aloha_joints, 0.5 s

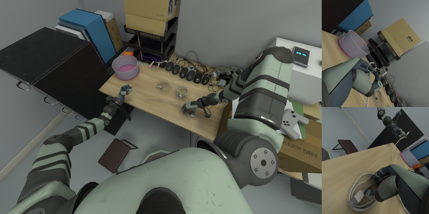R joints 115 47 -13 109 -31 -10 -97, 360 -305 764, -7 7 -100, 59 81 2, 33, tips 13 16 104, 17 62 106, 3 62 106, -10 63 102. L joints 59 28 72 67 -41 -12 3, 596 5 896, 6 -98 21, -98 -2 18, 0, tips 14 -32 91, 16 -42 92, 5 -38 53, -8 -36 47. Torso joints 727. Camera 116 -23 1442, 45 -16 -88, -33 -94 0
[1.030, 0.488, 1.262, 1.173, -0.717, -0.206, 0.049, 0.00, 0.014, -0.032, 0.091, 0.016, -0.042, 0.092, 0.005, -0.038, 0.053, -0.008, -0.036, 0.047, 2.006, 0.819, -0.224, 1.901, -0.542, -0.169, -1.697, 0.41, 0.013, 0.016, 0.104, 0.017, 0.062, 0.106, 0.003, 0.062, 0.106, -0.010, 0.063, 0.102, 0.727]

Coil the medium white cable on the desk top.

[1.097, 0.526, 1.221, 1.400, -0.552, 0.064, 0.047, 0.00, 0.017, -0.048, 0.081, 0.019, -0.029, 0.082, 0.005, -0.038, 0.053, -0.008, -0.036, 0.048, 1.976, 0.986, -0.083, 2.185, -0.436, 0.615, -1.232, 0.41, 0.013, 0.016, 0.105, 0.017, 0.062, 0.106, 0.003, 0.063, 0.106, -0.010, 0.062, 0.102, 0.729]
